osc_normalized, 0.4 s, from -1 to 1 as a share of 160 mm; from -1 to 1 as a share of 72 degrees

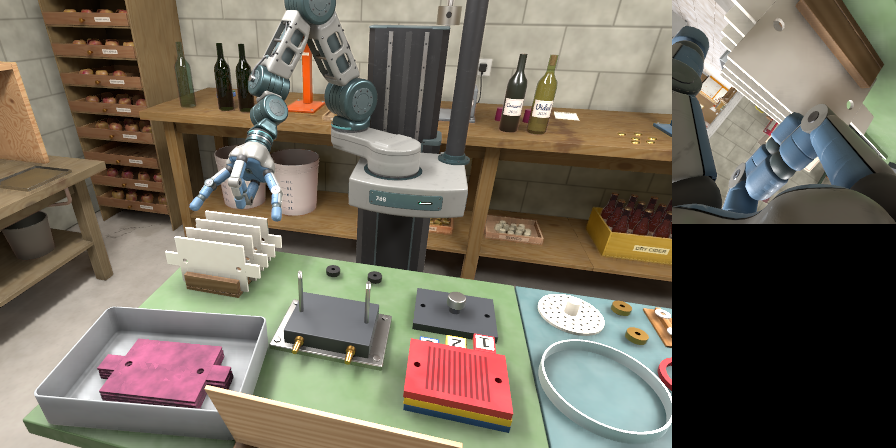R 404 -297 124, 81 -2 -59, 2 100 0, 160, tips 0 -94 157, -23 0 97, 0 92 157, 14 0 130. Base. Camera 1117 76 510, -86 -19 -48, -22 98 1

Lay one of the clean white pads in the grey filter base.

[0.002, -0.003, -0.162, 0.000, 0.000, 0.000, -1.00, 0.000, 0.000, 0.000, 0.000, 0.000, 0.000, 0.000, 0.000, 0.000, 0.000, 0.000, 0.000, 0.000, 0.000, 0.000]
